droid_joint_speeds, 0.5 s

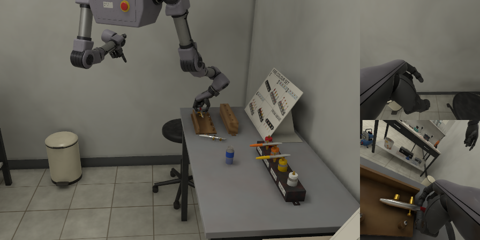R joints 10 8 60 46 -85 -113, 358 -241 13, -2 3 -100, -19 98 3, 1, tips 15 33 108, 21 54 110, 5 44 64, -12 41 57, -27 39 53. L joints -23 1 124 -14 -58 63, 388 301 253, 36 -30 -88, -64 -77 0, 28, tips 15 -17 125, 23 -76 126, 5 -43 74, -11 -40 66, -27 -38 59. Torso joints 718. Base. Camera -1400 -940 826, 82 39 -42, 43 -90 1

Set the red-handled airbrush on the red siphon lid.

[-0.18, 0.05, 0.59, 0.05, -0.28, 0.31, 1.00, 0.000, 0.000, 0.000, 0.000, 0.000, 0.000, 0.000, 0.002, -0.001, 0.000, 0.002, -0.004, 0.000, 0.002, -0.004, 0.00, 0.00, 0.00, 0.00, 0.00, 0.00, 0.71, 0.000, 0.000, 0.000, 0.000, 0.000, 0.000, 0.000, 0.000, 0.000, 0.000, 0.000, 0.000, 0.000, 0.000, 0.000, 0.000, 0.000, 0.000, 0.000]
